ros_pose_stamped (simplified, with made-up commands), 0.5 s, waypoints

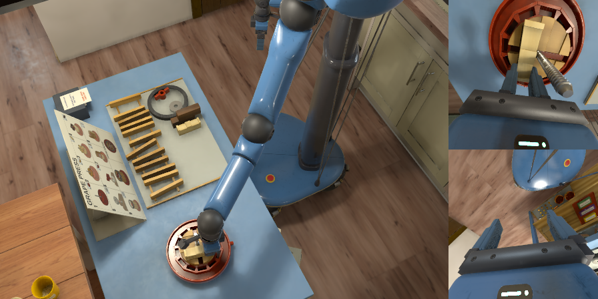R 176 -215 889, 0 0 -100, 0 100 0, 94. L 317 728 879, 6 1 -100, 29 -96 0, 26. Base. Camera 207 1213 2355, 5 -51 -86, -100 -7 -2
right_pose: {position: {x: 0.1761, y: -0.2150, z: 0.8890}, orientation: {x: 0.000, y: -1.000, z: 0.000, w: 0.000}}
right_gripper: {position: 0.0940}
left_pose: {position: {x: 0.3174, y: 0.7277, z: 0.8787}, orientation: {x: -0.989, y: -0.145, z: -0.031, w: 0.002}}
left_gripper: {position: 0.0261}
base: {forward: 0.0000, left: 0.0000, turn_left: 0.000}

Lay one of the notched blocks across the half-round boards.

left_pose: {position: {x: 0.3177, y: 0.7278, z: 0.8786}, orientation: {x: -0.989, y: -0.145, z: -0.031, w: 0.002}}
left_gripper: {position: 0.0411}
base: {forward: -0.0008, left: 0.0002, turn_left: 0.000}
